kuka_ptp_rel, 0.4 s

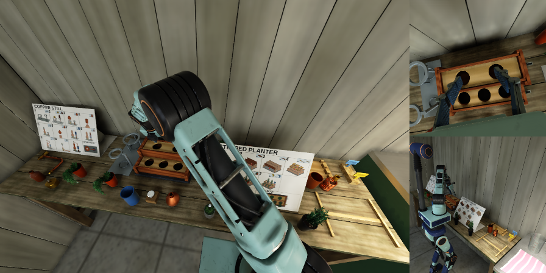R joints -54 46 -6 82 -20 39 62, 511 447 180, 39 1 -92, 4 -100 0, 90. Torso joints 420. Base. Camera 0 147 759, 70 11 -71, 15 -99 0

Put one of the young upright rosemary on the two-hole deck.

PTP_REL {A1 -0.06, A2 0.11, A3 0.00, A4 -0.22, A5 0.00, A6 0.14, A7 0.03}
SET_base({forward -3.0, left 7.9, turn_left 0.00})
